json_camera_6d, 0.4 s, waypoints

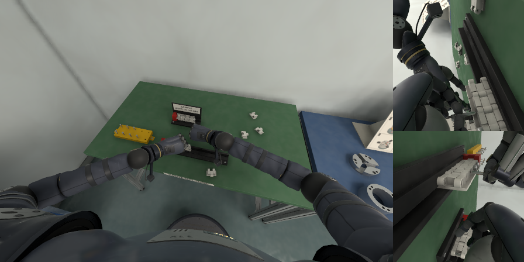R 9 6 745, 3 -23 97, -100 -4 2, 24, tips 15 19 125, 15 74 126, 6 44 75, -10 40 66, -21 39 60. L -77 46 680, 12 -33 94, -99 0 13, 0, tips 18 -37 106, 20 -52 108, 7 -44 68, -10 -42 60, -21 -40 54. Base. Head 7 54. Camera 650, 0 -59 -81
{"right": {"position": [0.009, 0.006, 0.745], "rotation": [-0.032, 0.972, 0.233, -0.999, -0.039, 0.024], "gripper": 0.024, "thumb": [0.015, 0.019, 0.125], "index": [0.015, 0.074, 0.126], "middle": [0.006, 0.044, 0.075], "ring": [-0.010, 0.040, 0.066], "little": [-0.021, 0.039, 0.060]}, "left": {"position": [-0.077, 0.046, 0.680], "rotation": [0.046, 0.944, 0.326, -0.992, 0.005, 0.126], "gripper": 0.000, "thumb": [0.018, -0.037, 0.106], "index": [0.020, -0.052, 0.108], "middle": [0.007, -0.044, 0.068], "ring": [-0.010, -0.042, 0.060], "little": [-0.021, -0.040, 0.054]}, "base": [0.000, 0.000, 0.000], "head": [0.116, 0.936]}

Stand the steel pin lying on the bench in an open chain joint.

{"right": {"position": [0.010, 0.006, 0.746], "rotation": [-0.032, 0.972, 0.233, -0.999, -0.039, 0.024], "gripper": 0.024, "thumb": [0.015, 0.019, 0.125], "index": [0.015, 0.074, 0.126], "middle": [0.006, 0.044, 0.075], "ring": [-0.010, 0.040, 0.066], "little": [-0.021, 0.039, 0.060]}, "left": {"position": [-0.078, 0.049, 0.685], "rotation": [0.047, 0.944, 0.326, -0.992, 0.005, 0.126], "gripper": 0.000, "thumb": [0.019, -0.040, 0.105], "index": [0.019, -0.049, 0.107], "middle": [0.006, -0.044, 0.067], "ring": [-0.010, -0.041, 0.060], "little": [-0.021, -0.040, 0.055]}, "base": [0.000, 0.000, 0.000], "head": [0.115, 0.936]}
